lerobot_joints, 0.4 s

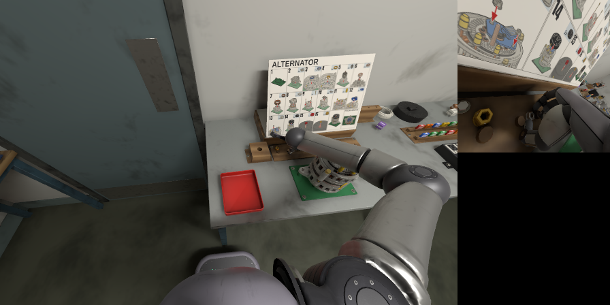R joints 85 62 72 94 -134 -70 100, 535 -342 8, 0 -1 -100, 61 -79 0, 11, tips 14 23 90, 14 57 92, 6 36 62, -8 34 56. Torso joints 808. Base. Head -6 54. Camera 124 -9 611, 58 -6 -81, -10 -100 0
{"j1.pos": 84.6, "j2.pos": 62.1, "j3.pos": 72.4, "j4.pos": 93.8, "j5.pos": -134.4, "j6.pos": -70.2, "j7.pos": 100.4, "grip.pos": 14, "thumb_x.pos": 13.9, "thumb_y.pos": 22.6, "thumb_z.pos": 90.2, "index_x.pos": 14.5, "index_y.pos": 56.7, "index_z.pos": 91.6, "middle_x.pos": 5.5, "middle_y.pos": 36.3, "middle_z.pos": 62.3, "ring_x.pos": -8.3, "ring_y.pos": 33.7, "ring_z.pos": 55.5, "t1.pos": 807.8, "forward.pos": 0.0, "left.pos": 0.0, "turn_left.pos": 0.0, "pan.pos": -5.6, "tilt.pos": 54.4}

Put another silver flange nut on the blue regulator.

{"j1.pos": 84.3, "j2.pos": 61.9, "j3.pos": 72.2, "j4.pos": 93.6, "j5.pos": -134.6, "j6.pos": -69.9, "j7.pos": 100.8, "grip.pos": 7, "thumb_x.pos": 14.5, "thumb_y.pos": 26.8, "thumb_z.pos": 90.9, "index_x.pos": 14.5, "index_y.pos": 51.7, "index_z.pos": 91.6, "middle_x.pos": 5.5, "middle_y.pos": 36.1, "middle_z.pos": 61.7, "ring_x.pos": -8.3, "ring_y.pos": 33.7, "ring_z.pos": 55.6, "t1.pos": 807.9, "forward.pos": 0.0, "left.pos": 0.0, "turn_left.pos": 0.0, "pan.pos": -5.5, "tilt.pos": 54.3}
